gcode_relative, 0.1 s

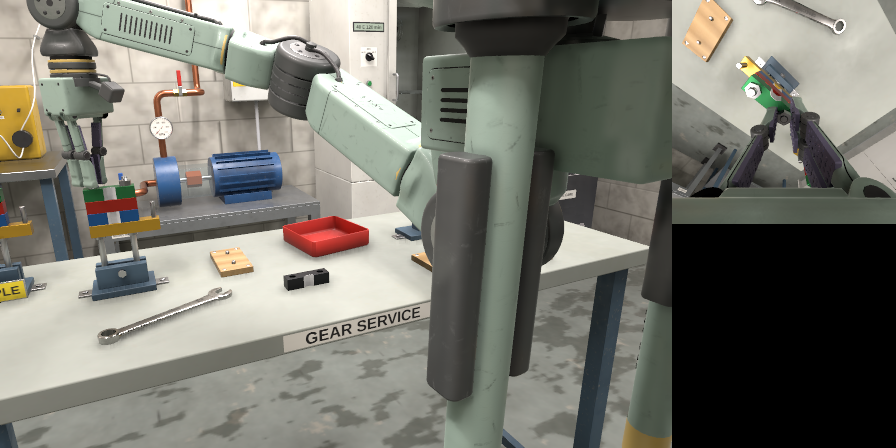R 727 353 203, 0 0 -100, -61 80 0, 16. Base. Camera -121 381 336, 84 -46 -29, -49 -87 -2

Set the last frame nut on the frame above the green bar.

G91 G1 X-0.2 Y0.7 Z0.0 A0.0 B0.0 C-12.6 S0.5
